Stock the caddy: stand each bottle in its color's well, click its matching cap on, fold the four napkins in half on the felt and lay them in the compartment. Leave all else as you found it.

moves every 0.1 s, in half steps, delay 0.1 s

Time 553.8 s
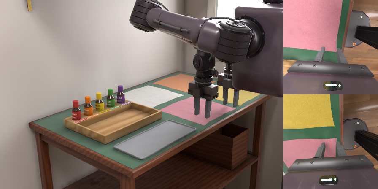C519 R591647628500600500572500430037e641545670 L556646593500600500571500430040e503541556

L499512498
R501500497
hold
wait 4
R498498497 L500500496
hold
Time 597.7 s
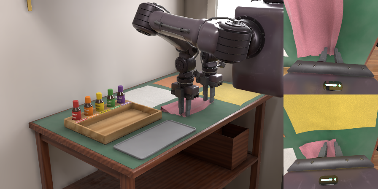C519 R572650651500600500571500430022e633543670 L541650613500600500571500430022e505543560

hold
hold
R499504498 L499506498
R499504498500500500494 L499506498500498500493
R501502497500500500493 L499506498500500500493
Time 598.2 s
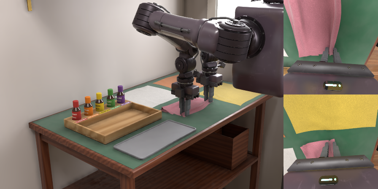C519 R572650651500600500571500430005e632543670 L541650613500600500571500430007e505543560

L498504497500500500500
R501504497500500500495
L500506496500500500495
hold
R501502497
L498504497
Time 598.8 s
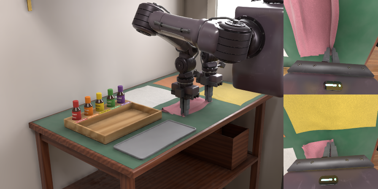C519 R572650651500600500571500430002e633543670 L541650613500600500571500430006e505543560

hold
R501504497 L500504496
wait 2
R501492497e503506501 L500490496
R501478497e510500501 L501476497500498500500
R500462500500498500500e512490500 L497460502
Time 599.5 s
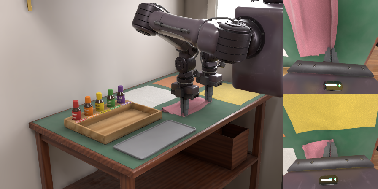C519 R572649651500600500571500430002e634543670 L541648613500600500571500430002e505542559

R494452502 L494452502
R489448505 L485448507
R483448511500500500500 L477448512
R480448513 L475448516
R480448513 L475450516
